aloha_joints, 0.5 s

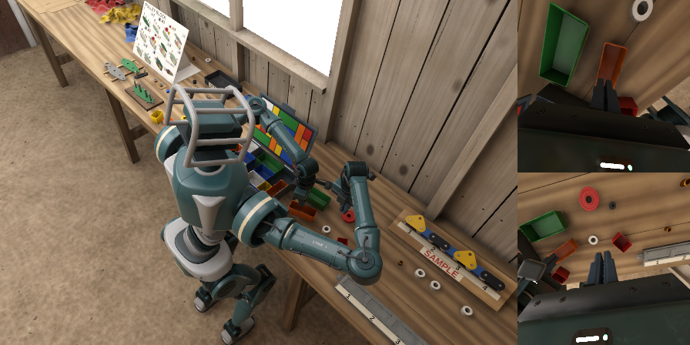R joints 122 76 -108 124 -77 97 -133, 349 -320 180, 0 -1 -100, 1 -100 1, 4. L joints 97 -13 -100 86 -82 79 -151, 324 -156 74, 0 0 -100, -93 -36 0, 3. Torso joints 381. Base. Camera -382 -656 1274, 44 46 -77, 73 -68 1
[1.694, -0.234, -1.753, 1.503, -1.436, 1.371, -2.628, 0.03, 2.126, 1.325, -1.889, 2.163, -1.345, 1.686, -2.323, 0.03, 0.381, 0.000, 0.000, 0.000]

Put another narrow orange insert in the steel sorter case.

[1.670, -0.278, -1.804, 1.460, -1.445, 1.326, -2.637, 0.06, 2.127, 1.326, -1.888, 2.163, -1.344, 1.688, -2.323, 0.06, 0.381, 0.000, 0.000, 0.000]
